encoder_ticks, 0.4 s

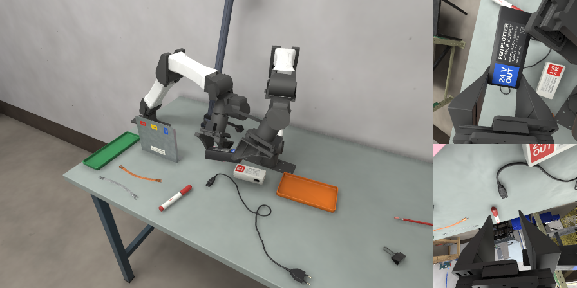R joints 76 41 56 72 123 79, 228 156 93, 56 3 -83, 8 99 9, 48. L joints -17 -30 123 68 68 83, 282 256 179, 40 -27 -87, -91 -15 -38, 50. Camera 874 519 693, -70 -39 -59, -49 87 0
2917,2517,2689,2862,3445,2952,48,1860,1703,3442,2825,2819,2989,50

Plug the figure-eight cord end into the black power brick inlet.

2929,2605,2648,2865,3490,2914,48,1842,1661,3458,2820,2820,3094,40
